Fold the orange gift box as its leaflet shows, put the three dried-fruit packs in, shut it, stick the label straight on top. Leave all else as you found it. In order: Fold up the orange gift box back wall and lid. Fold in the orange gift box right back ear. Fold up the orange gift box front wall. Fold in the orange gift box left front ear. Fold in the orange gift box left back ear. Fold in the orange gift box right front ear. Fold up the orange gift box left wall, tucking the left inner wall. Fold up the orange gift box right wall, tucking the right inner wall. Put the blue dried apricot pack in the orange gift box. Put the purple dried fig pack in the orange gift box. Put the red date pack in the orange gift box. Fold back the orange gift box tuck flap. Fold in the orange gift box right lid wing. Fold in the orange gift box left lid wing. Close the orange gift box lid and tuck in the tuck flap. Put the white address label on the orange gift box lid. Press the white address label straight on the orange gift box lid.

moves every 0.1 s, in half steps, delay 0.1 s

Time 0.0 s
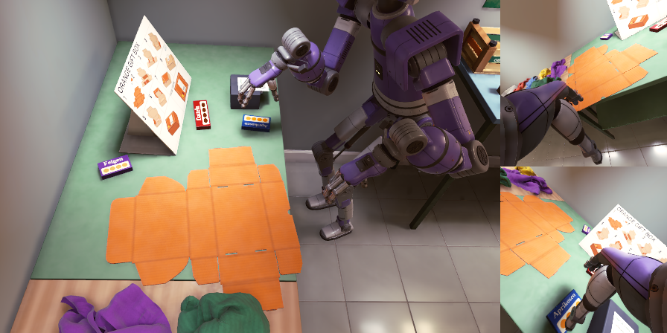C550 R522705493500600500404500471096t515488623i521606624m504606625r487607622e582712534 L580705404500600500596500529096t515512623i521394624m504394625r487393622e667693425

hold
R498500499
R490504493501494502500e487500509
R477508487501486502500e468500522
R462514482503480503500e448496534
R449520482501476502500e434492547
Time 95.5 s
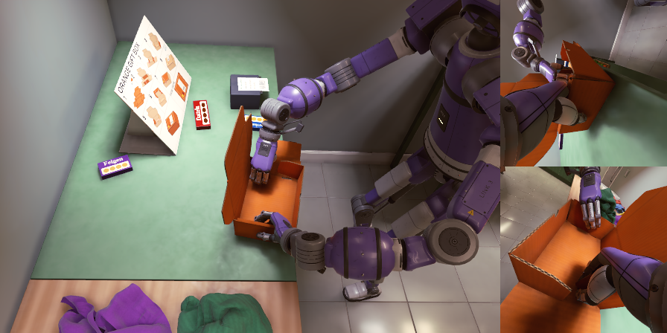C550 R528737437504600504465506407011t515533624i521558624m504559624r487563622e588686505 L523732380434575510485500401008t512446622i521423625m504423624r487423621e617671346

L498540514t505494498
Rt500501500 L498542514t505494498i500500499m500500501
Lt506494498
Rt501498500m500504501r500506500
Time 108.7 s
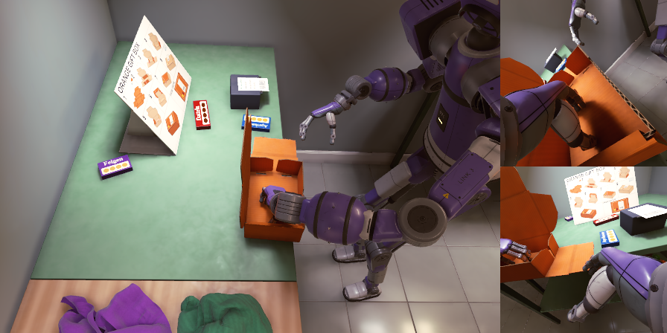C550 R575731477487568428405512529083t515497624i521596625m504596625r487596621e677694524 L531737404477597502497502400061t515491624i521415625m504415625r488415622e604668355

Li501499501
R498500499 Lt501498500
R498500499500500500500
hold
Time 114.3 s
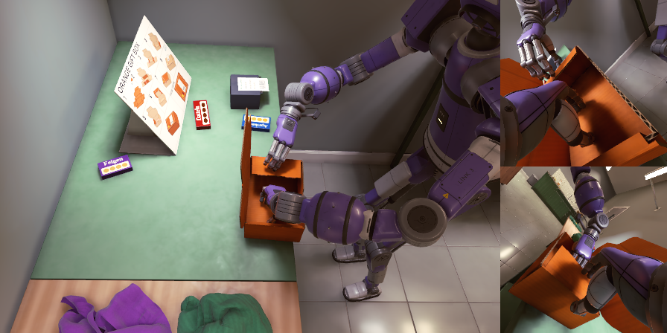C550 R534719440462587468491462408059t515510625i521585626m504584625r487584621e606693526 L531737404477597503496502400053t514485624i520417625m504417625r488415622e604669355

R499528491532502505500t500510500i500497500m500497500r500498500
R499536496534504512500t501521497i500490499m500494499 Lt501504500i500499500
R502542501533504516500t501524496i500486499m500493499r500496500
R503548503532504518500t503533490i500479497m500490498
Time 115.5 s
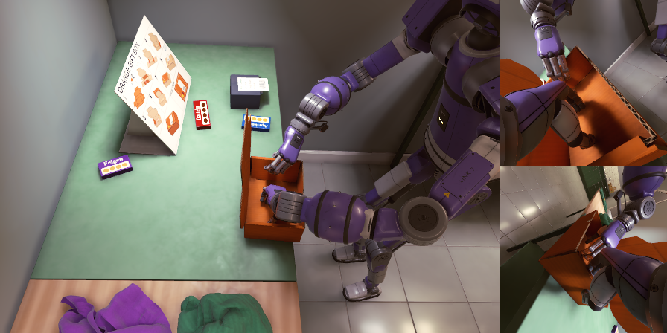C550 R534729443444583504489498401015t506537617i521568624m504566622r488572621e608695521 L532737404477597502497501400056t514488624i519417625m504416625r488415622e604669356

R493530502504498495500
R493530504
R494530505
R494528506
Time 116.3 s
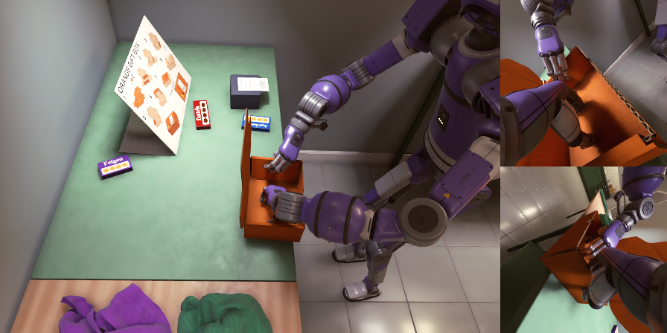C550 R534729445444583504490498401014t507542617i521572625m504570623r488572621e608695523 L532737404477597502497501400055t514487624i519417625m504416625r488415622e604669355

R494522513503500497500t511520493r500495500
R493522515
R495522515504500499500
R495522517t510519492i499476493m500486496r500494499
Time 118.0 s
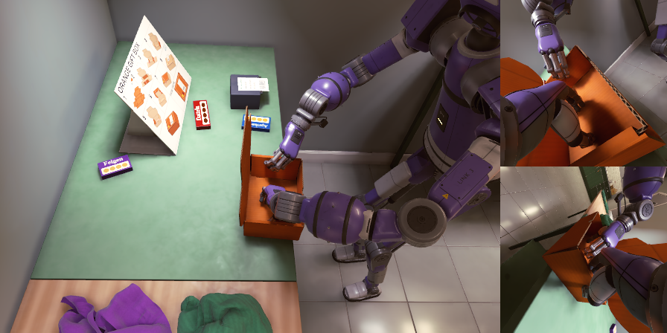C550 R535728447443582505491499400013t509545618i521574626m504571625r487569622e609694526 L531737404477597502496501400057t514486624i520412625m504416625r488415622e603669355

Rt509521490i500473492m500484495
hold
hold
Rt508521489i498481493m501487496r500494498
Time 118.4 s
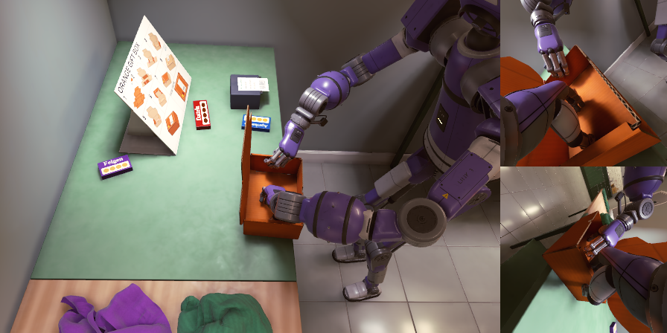C550 R534728449443582505490500400004t510547617i522565625m504566625r488567621e609694526 L531737404477597502496501400058t514487624i520412625m504416625r488415622e603669355

R498502508
R498500508
R497500510
Rt508522488i499480493m500486495
hold
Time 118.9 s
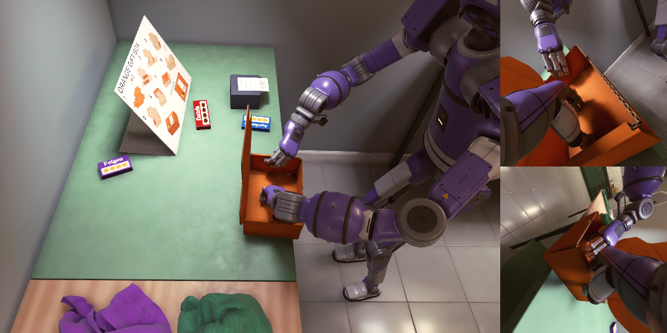C550 R534728449443582505490500400003t510548618i521566625m505566625r487567621e609694527 L531737404477597502496501400058t514487624i520412625m504416625r488415622e603669355

hold
hold
R497498510
R497498511
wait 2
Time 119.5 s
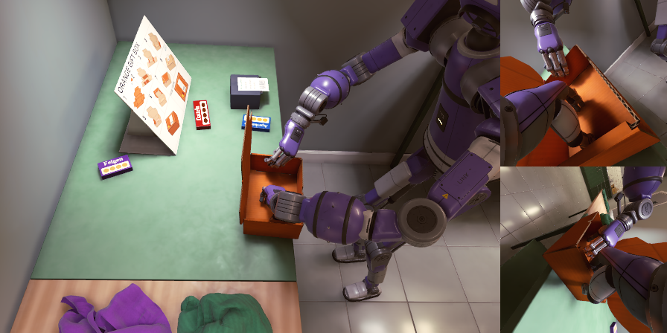C550 R535728449444582505491500400003t510548618i521566625m505567626r487567621e609693527 L531737404477597502496501400058t513486624i520411625m504416625r488415622e603669355

R495498509499502502500t507521488i499478492m500484494
hold
hold
R496502507501502504500t506518491i498481493m500485495
R498508508502504507500t504511495i499485495m500488496r501495499
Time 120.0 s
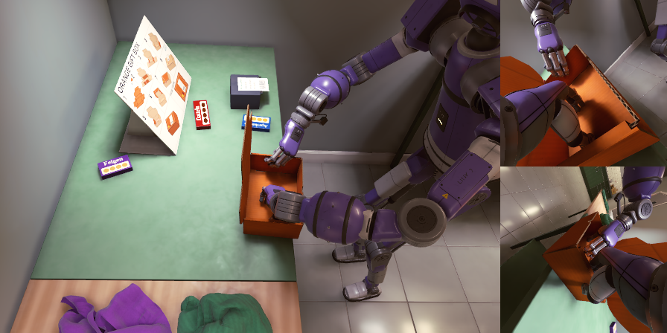C550 R535728449443582505491500400003t510548618i522566625m505567626r487567621e609693527 L531737404477597502496501400058t513486624i520411625m504416625r488415622e603669355

R498514506502504507500t503507498i499488497m500489497r501496499
R496520505502504507500t503504499i499491497m500491497
R498526508502502507500t503502500i499493498r500497499
R498532508502502507500t504501500i499495499m500493498
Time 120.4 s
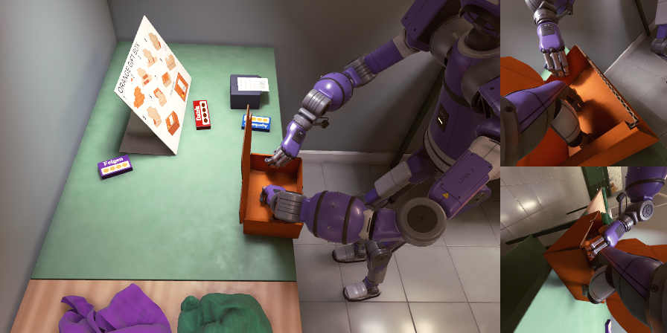C550 R535729449437578506489499401004t508546619i521565625m504566626r488567622e612695527 L531737404477597502496501400058t513486624i519411625m504416625r488415622e603669356

R498538508503502505500t504500501i500496499m500494498
R497542510503502503500t508499501i500493498m500494498r500498500
R497542510t508500501i500495499r500499500
R499540510t506500501
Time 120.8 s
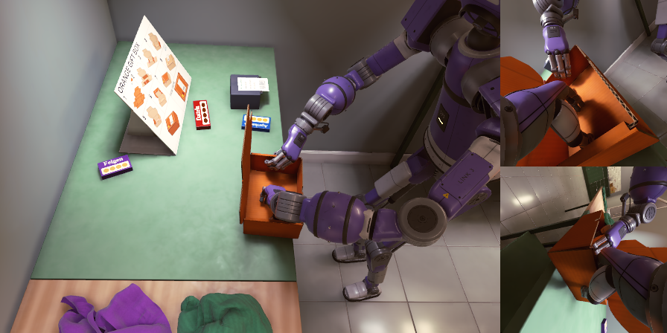C550 R534732448434575506489498401006t512543621i520563624m504564624r488566621e614696526 L531737404477597502497501400058t513486624i519411625m504416625r488415622e603669356

R499538510m500496500r500499500
R499536510
R499530510
Rt502501500
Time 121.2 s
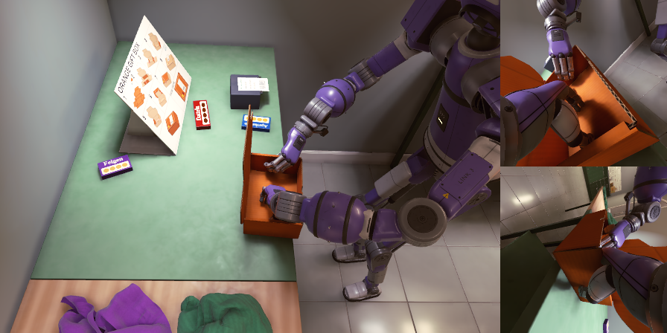C550 R534734448434575506489498401006t514542621i520563624m503564624r487565621e615697526 L531737404477597502497501400058t513486624i519411625m504416625r488415622e603669356

Rr500499500
hold
Rt502503499m501496499 L502514494
R497520510505502491500t503506498i500494499m501495499r500498500 L502502494e500490494
R496512507503500482500 L502484494
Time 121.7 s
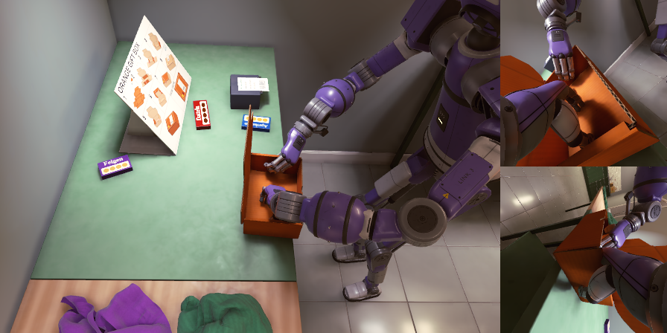C550 R534734448435575506489498401006t514542621i520563624m504563624r487565621e614697525 L531737404477597502497501400058t513486624i519411625m504416625r488415622e603668355

R494506505502500480500t503506498i500494498m500494499 L503446497499500502500
R494502505500500481500t502507497i500494498 L506412502t500502500i501501500m500499500
R497502503500500487500t501508497r500499500 L511402499503502505500
R494504505 L516410495503500503500t500503500i500498500m500498500r500499500
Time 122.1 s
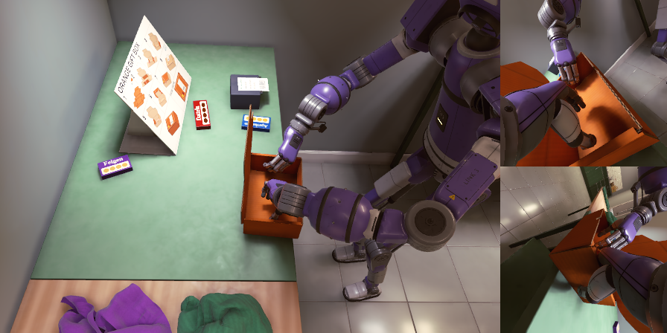C550 R534734448444582505489499401005t515541622i520561624m504562624r487563621e610695525 L532727404476597501497501400058t515489624i521416625m504416625r488415622e605663350

R480504511i500495499m501497500r500498500 L527428479502484499500t500508500i500493500m500493500r500493500e533460454
R462504522501498498500 L536448463501470496500t500508500i500492500m500492500r500492500e548460446
R452504534 L540464450502464494500
R453506544501498498500t501511496m500496499 L539472441502462494500t500503500
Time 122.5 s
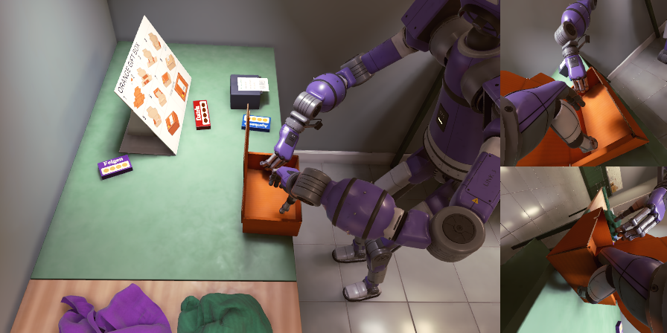C550 R530733450445584505490500401006t515540622i520561624m504561624r487563622e607693526 L537711399475597500507502400071t515496624i521410625m504410625r488409622e612655340

R458506554501498498500 L532476435501462496500
R460506563501498498500 L527478427503462497500
R466504569500498500500 L521480425503464497500
R470504577500498500500e500478534 L518482422502464499500
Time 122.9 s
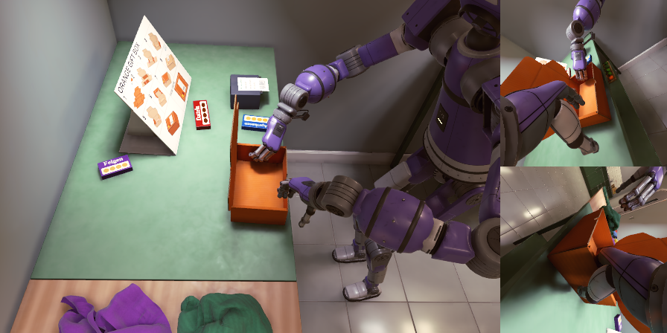C550 R522734460446584504492500400005t515541622i520561625m504561624r487563622e602687531 L545705385478597495535503406076t515499624i521408625m504407625r488407622e626649330

R474504584501498498500 L517482417502464499500
R482504580501498498500 L516482419504464499500
R489504555 L517482417502462499500
R496504522t500510496m500496500r500498499 L516482419502464499500
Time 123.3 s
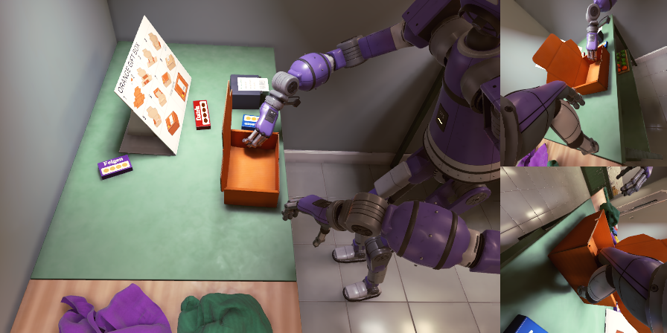C550 R517734476446584503494500400005t515541622i520561625m504561624r487562622e603682538 L548700368481598492558505419076t515499624i521408625m504407625r488407622e638643325

L515480417502462499500
L516482419503464497500
L516482419503462497500
L514482419502464499500
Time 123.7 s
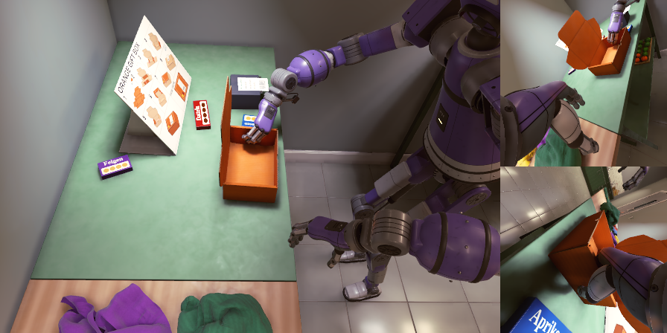C550 R516734478445584503495500400005t515541622i520561625m504561625r487562621e603682539 L552696348486598489580505440076t515499624i521408625m504407625r488407622e650636323

L515480417502464499500
Rt499511496i500494498 L517480417502464499500
L516480419502464499500
L514482425502466499500
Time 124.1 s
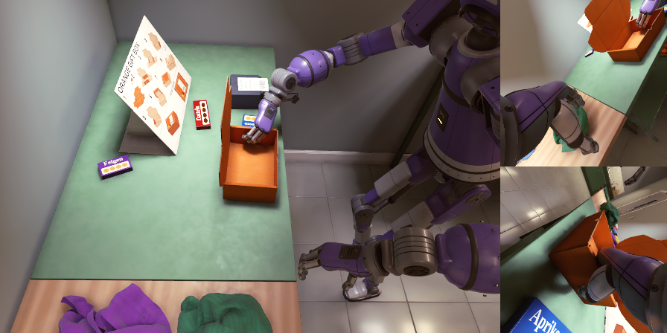C550 R516734478445584503495500400005t515541622i520561625m504561625r487562621e603682539 L555692333489599488592506461076t515499624i521408625m504407625r488407622e655633322

L508490454501478498500
L503496482
R499504504498500499500
hold
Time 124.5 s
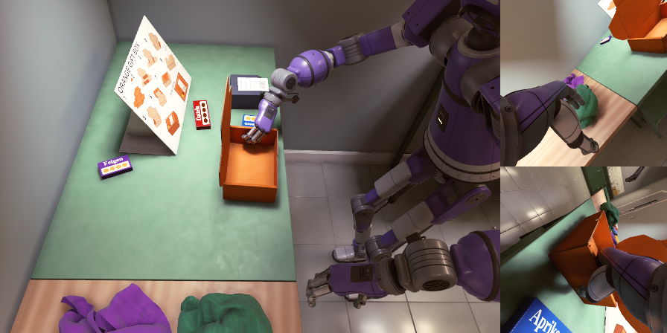C550 R516734478446584503494500400005t515541622i520561625m504561625r487562621e603682539 L558689322492599488597505477076t515499624i521408625m504407625r488407622e657631322

hold
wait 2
Rt499511495m501495498r501499500 L499502502
L501502502
L501500502
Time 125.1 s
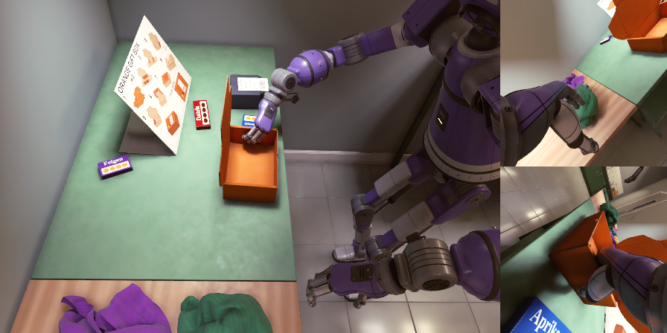C550 R516734478445584502495499400005t514541622i520561625m504561625r488562621e603682540 L558689322492599488597505477076t515499624i521408625m504407625r488407622e658631322

hold
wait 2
R498504499t499506498i500497499m500498500r500499500
R499502498t500501500i500500501m500499500r500500501
R501496496t500499500i500501500m500501500r500501500
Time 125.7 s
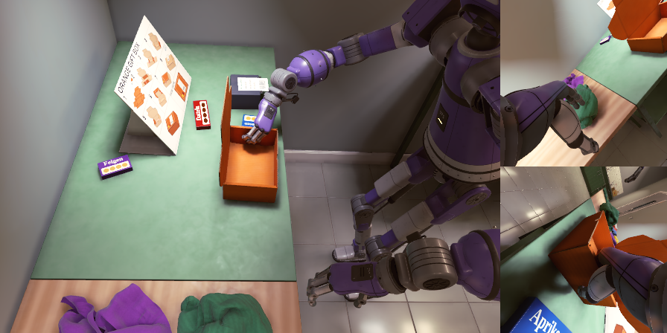C550 R516734478445584503495500400006t515540622i520561625m504561624r488562622e603682539 L558689323492599488597505477076t515499624i521408625m504407625r488407622e658630322

R506486495t500499500i500502500m500502500r500502500
R518458495t500499500i500503500m500503500r500503499
R530428497t500498500i500503500m500503500r500504500
R536420507501500496500t500488501i500509500m500508500r500509500
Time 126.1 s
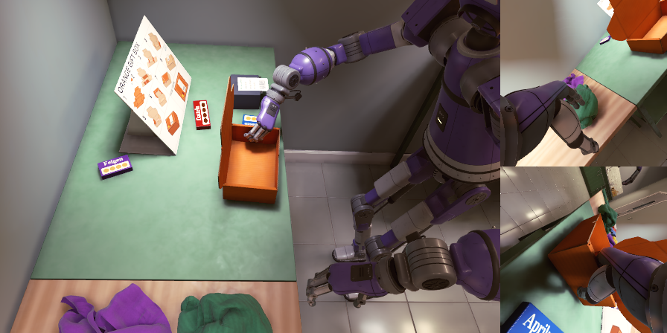C550 R520725477445584503494500400011t515538623i520564625m504564625r488565621e604679543 L558689323492599488597505477076t515499624i521408625m504407625r488407622e658630322

R530432518500500492500t500481501i500514500m500513500r500512500
R513450531498502479500t500476501i500518500m500518500r500516500
R500468542498502466500t500477501i500519501m500519501r500518500
R491476551497502461500t500478500i500519500m500519500r500517500
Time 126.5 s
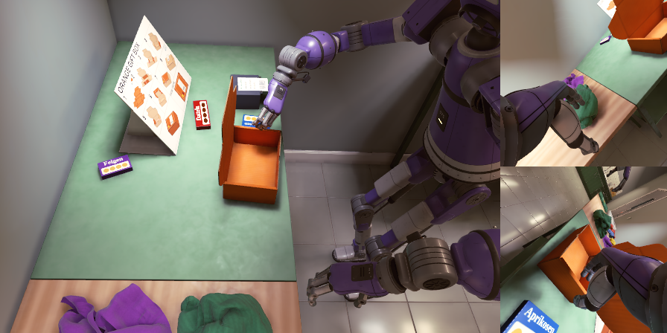C550 R524715482455589503494500400047t515518624i521580625m504580625r488579622e605674548 L558689323492599488597505477076t515499624i521408625m504407625r488407622e658630322

R489484555497502461500t500485500i500511500m500511500r500512500
R489488557498502460500
R489492551497502461500m500501500
R489498545498504464500
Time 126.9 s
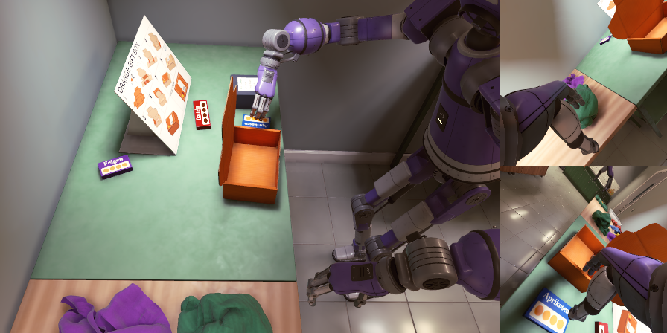C550 R523712493482598501492500400079t515500624i521594626m504594625r488594622e598669547 L558689323492599488597505477076t515499624i521408625m504407625r488407622e658630322

R491508537499502468500
R496516528500502481500
R499524516500500494500
R499534510
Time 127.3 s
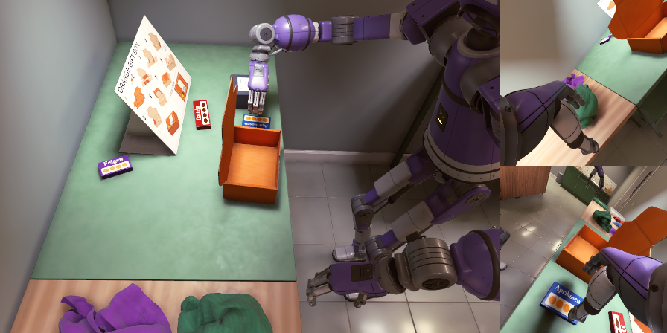C550 R523714500500600500491500400080t515499624i521594626m504594625r488594622e592666543 L558689323492599488597505477076t515499624i521408625m504407625r488407622e658630322

R499540504
R500544500
R500540500
R500526500
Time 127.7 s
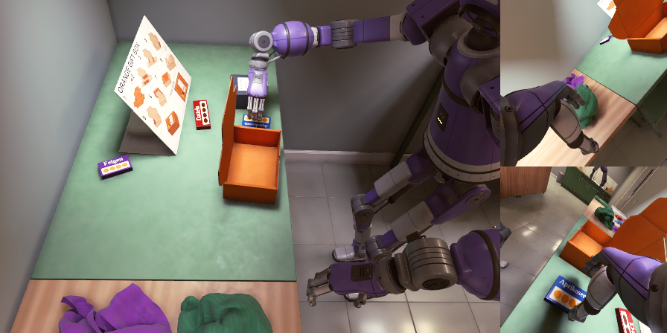C550 R523723501500600500491500400080t515499624i521594626m504594625r488594622e592670541 L558689323492599488597505477076t515499624i521408625m504407625r488407622e658630322

hold
hold
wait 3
R502498501
hold
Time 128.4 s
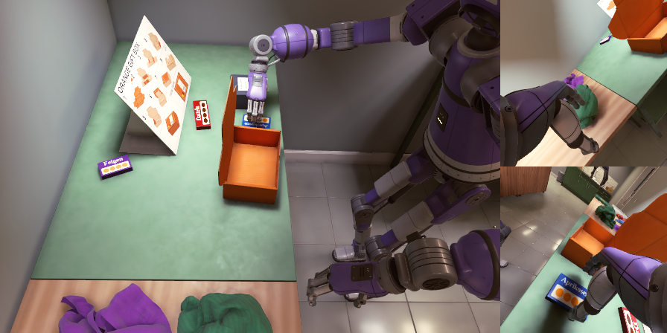C550 R523724501500600500491500400080t515499624i521594626m504594625r488594622e592670540 L558689323492599488597505477076t515499624i521408625m504407625r488407622e658630322

hold
hold
R498518499
R498536499
R500544500
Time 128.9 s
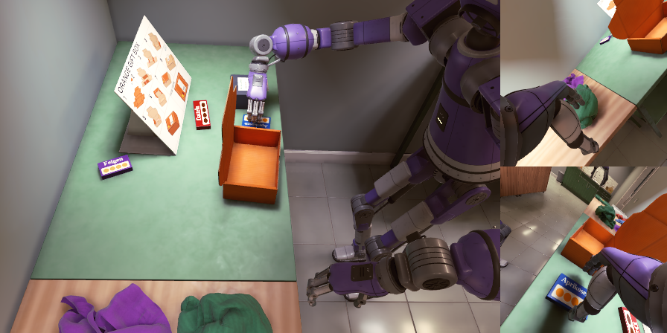C550 R522726501500600500491500400080t515499624i521594626m504594625r488594622e592671539 L558689323492599488597505477076t515499624i521408625m504407625r488407622e658630322

R499544502500502500500
R498544499
R498540499
R498526499
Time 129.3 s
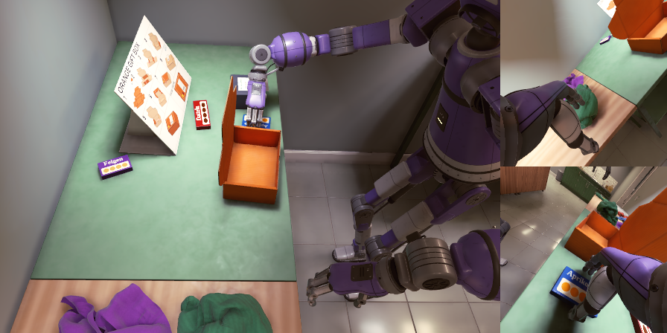C550 R522735501500600499490500400080t515499624i521594626m504594625r488594622e591674536 L558689323492599488597505477076t515499624i521408625m504407625r488407622e658630322

hold
hold
hold
Rt500506500i500496500m500495500r500496500
hold
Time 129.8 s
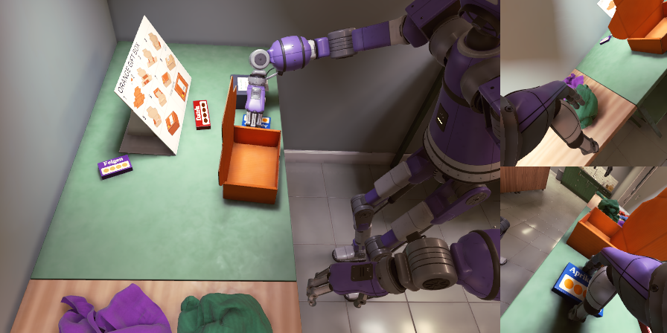C550 R522738501500600500490500400080t515499624i521594626m504594625r488594622e591674535 L558689323492599488597505477076t515499624i521408625m504407625r488407622e658630322

Rt500506500i500496500m500495500r500496500
Rt500506500i500496500m500495500r500496500
Rt500506500i500496500m500495500r500496500
Rt500505500i500496500m500495500r500495500
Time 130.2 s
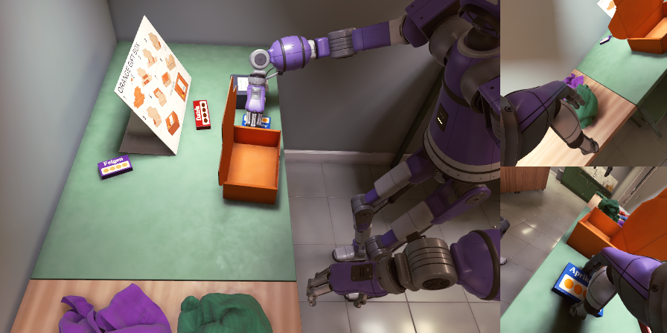C550 R522737501500600500490500400068t515506624i521589626m504588625r488590622e591674535 L558689323492599488597505477076t515499624i521408625m504407625r488407622e658630322

Rt500505500i501496500m500495500r500495500
Rt500500501i501496500m499500500r500495500
Ri500495500m500501500r500495500
Ri500495500m500501500r499500500
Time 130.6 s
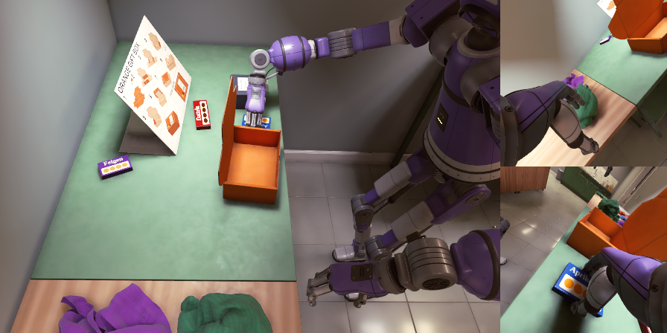C550 R522737501500600500490500400061t515508625i521584626m504584625r488584622e591674535 L558689323492599488597505477076t515499624i521408625m504407625r488407622e658630322

Rt500504500i500499500m500499500
Rt501511499i500498500m500497500r500499500
Rt501516498i500495499m500495499
Ri500493499
Rt500514498i500490499m500494499
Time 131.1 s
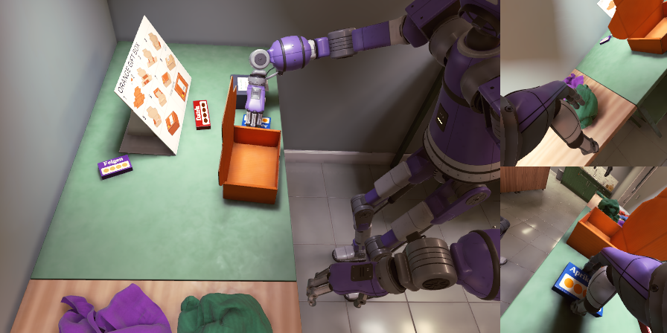C550 R522738501500600500490500400057t516511624i521583625m504583625r487583622e591674535 L558689323492599488597505477076t515499624i521408625m504407625r488407622e658630322

Rt500514499r500497500
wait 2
R500470500
R500438500
R499414502 L500500500
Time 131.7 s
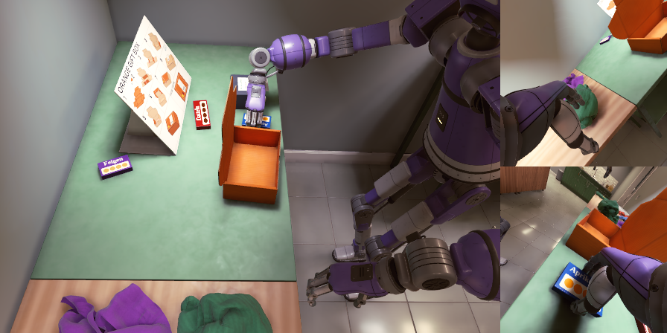C550 R522733501500600500490500400057t516511624i521582625m504583625r487583622e592674536 L558689323492599488597505477076t515499624i521408625m504407625r488407622e658630322

R501412498e499468529
R500412487
R500420473
R500448444
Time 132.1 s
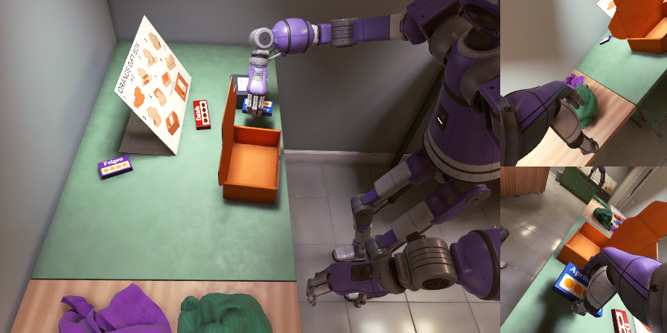C550 R522713499500600500490500400057t516511624i521582625m504583625r487582622e591667542 L558689323492599488597505477076t515499624i521408625m504407625r488407622e658630322

R498474418500502500500
R497492399
R497496393498502499500
R500500391498502499500
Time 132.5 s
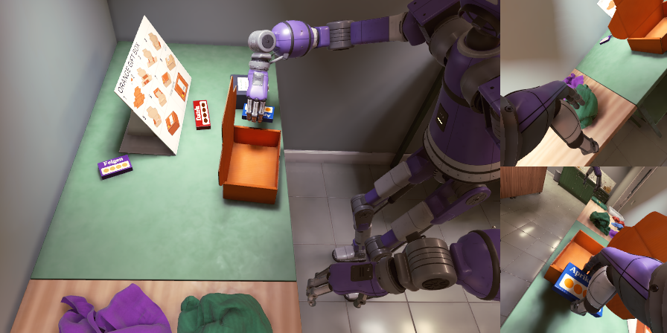C550 R522710479500600500489500401057t516511625i521582625m504583625r487582622e586669534 L558689323492599488597505477076t515499624i521408625m504407625r488407622e658630322

R497500393500504500500t499515499i500492500
R497502394
R495508394500502500500
R486530410
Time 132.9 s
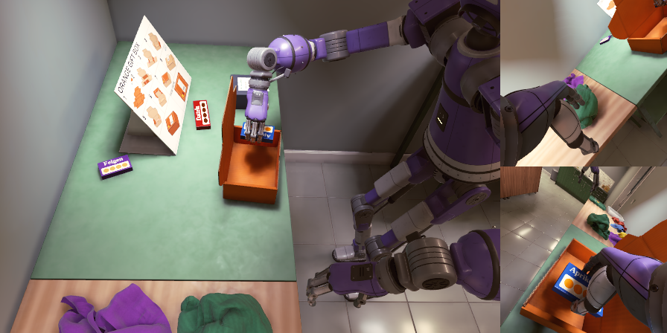C550 R521711459501600500487500401057t515511625i521582625m504583625r487583622e582670525 L558689323492599488597505477076t515499624i521408625m504407625r488407622e658630322

R479556433
R483584459
R492594485e505522468
R498584499e510520482
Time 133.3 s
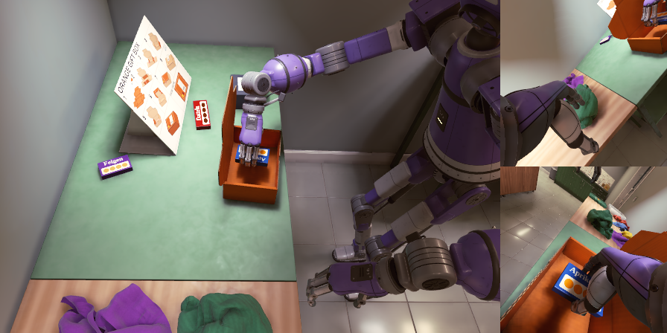C550 R517726446501600500487500401057t515511625i521582626m504583625r487583622e579674509 L558690323492599488597505477076t515499624i521408625m504407625r488407622e658631322

R499562502e508516486
R500538500e505508489
R502524501e504504493
R500512500
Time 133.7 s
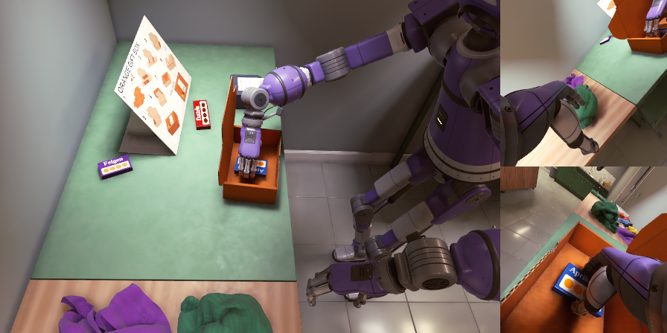C550 R517736447501600500487500401057t515511625i521582626m504583625r487583622e580676507 L558689323492599488597505477076t515499624i521408625m504407625r488407622e658631322

hold
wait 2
Rt500511499i500494500m500497500
Rt500504500i500498500m500499500r500499500
R500500500t500499500i500501500m500501500r500501500
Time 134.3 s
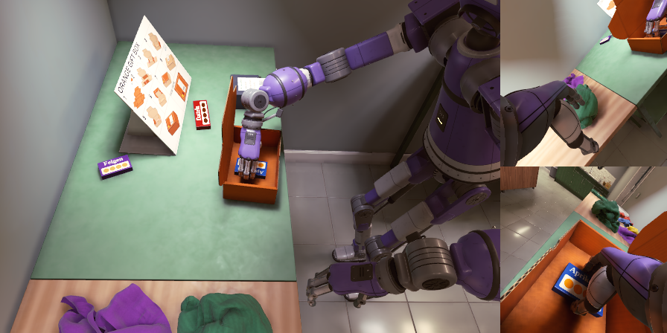C550 R517737447500600500487500401057t515511625i521582626m504583625r487583622e580676506 L558689323492599488597505477076t515499624i521408625m504407625r488407622e658631322

Rt500499500i500501500m500501500r500502500
Rt500499500i500502500m500502500r500502500
R500500500t500498500i500502500m500503500r500503500
Rt500496500i500505500m500504500r500505500
Ri500504500
hold
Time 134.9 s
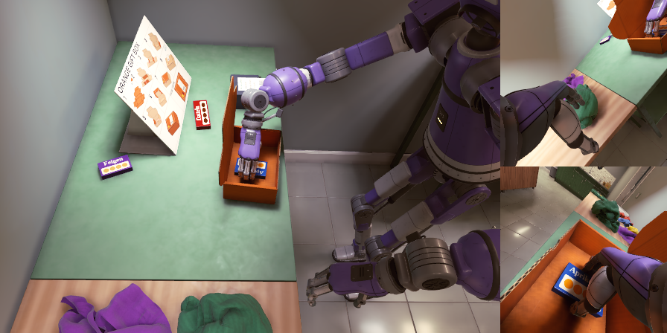C550 R517737447500600500487500401064t515507625i521586626m504586625r487586622e580676506 L558689323492599488597505477076t515499624i521408625m504407625r488407622e658631322

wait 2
R500498500
R502490501
R504454501
R508416500
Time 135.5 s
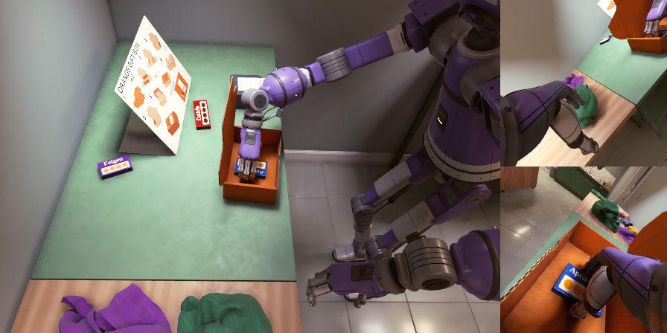C550 R517736447500600500487500401069t515505625i521589626m504588625r487589622e580676506 L558689323492599488597505477076t515499624i521408625m504407625r488407622e658631322

R518402503500502500500
R528416511498506499500
R544434522497516497500
R557452532495526494500
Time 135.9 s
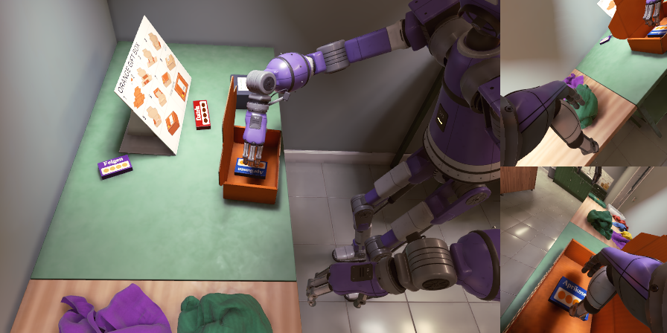C550 R521718448500600500485500401069t515505625i521589626m504588625r487589622e581674515 L558689323492599488597505477076t515499624i521408625m504407625r488407622e658631322

R569468540494532492500
R575474542494532492500
R578478545494532492500
R571478541494530492500
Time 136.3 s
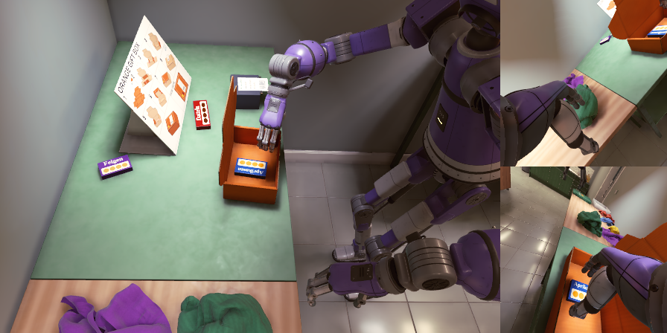C550 R537709456504600495462497408069t515505625i521589626m504588625r487589622e594676536 L558689323492599488597505477076t515499624i521408625m504407625r488407622e658631322

R547486525495520494500
hold
hold
hold
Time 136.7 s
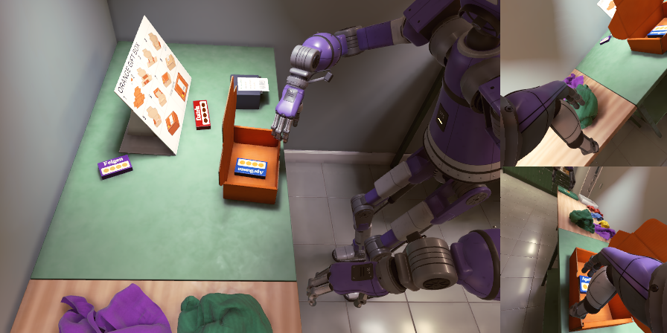C550 R545707460506600492451496413069t515505625i521589626m504588625r487589622e599676542 L558689323492599488597505477076t515499624i521408625m504407625r488407622e658631322

hold
hold
B501501498
R500500500 B504503491
